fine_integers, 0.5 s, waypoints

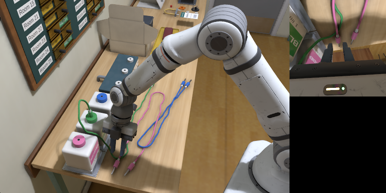R 541 218 66, -10 33 -94, -96 -27 1, 26. Camera 173 573 825, 42 -59 -69, -81 -59 1
54116,21765,6625,-23109,17621,4152,2563

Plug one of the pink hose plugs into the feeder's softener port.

53565,23381,1473,-23887,17453,3429,2563
